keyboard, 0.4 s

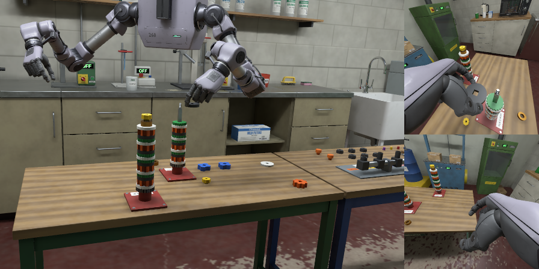R -594 170 1478, 45 89 4, 0 5 -100, 40, tips 15 9 124, 24 84 126, 5 43 74, -11 40 66, -27 38 59. L -20 208 1298, -38 90 24, 45 -5 89, 32, tips 15 -12 124, 23 -73 125, 5 -44 64, -12 -42 58, -27 -39 52. Base. Camera 493, 1 24 97, 100 -6 0

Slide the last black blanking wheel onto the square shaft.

R> x1 L> a7 r13 w11 x15
